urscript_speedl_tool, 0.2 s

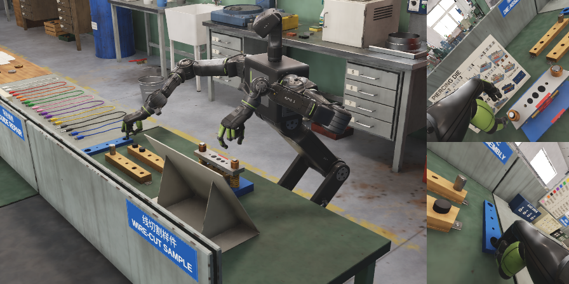R -417 920 2152, -26 96 -9, -92 -28 -29, 0, tips 21 44 80, 16 53 126, 6 44 74, -10 40 66, -23 38 60. L 46 730 1637, 0 100 0, 90 0 43, 42, tips 15 -18 125, 24 -75 126, 6 -76 125, -10 -40 66, -21 -39 60. Base. Camera 939, -1 41 91, 100 3 0

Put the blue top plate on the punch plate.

speedl(in_tool([-0.048, -0.130, -0.036, 0.00, 0.00, 0.00]), a=5) # right
rq_move(255) # right
set_thumb([0.000, 0.000, 0.000]) # right
set_index([-0.001, 0.005, 0.001]) # right
set_middle([0.000, 0.000, 0.000]) # right
set_ring([0.000, 0.000, 0.000]) # right
set_little([0.000, 0.000, 0.000]) # right
speedl(in_tool([0.002, 0.003, -0.002, 0.00, 0.00, 0.00]), a=5) # left
rq_move(142) # left
set_thumb([0.000, 0.000, 0.000]) # left
set_index([0.000, 0.000, 0.000]) # left
set_middle([0.000, 0.000, 0.000]) # left
set_ring([0.000, 0.000, 0.000]) # left
set_little([0.000, 0.000, 0.000]) # left
set_base([0.000, 0.000, 0.00])
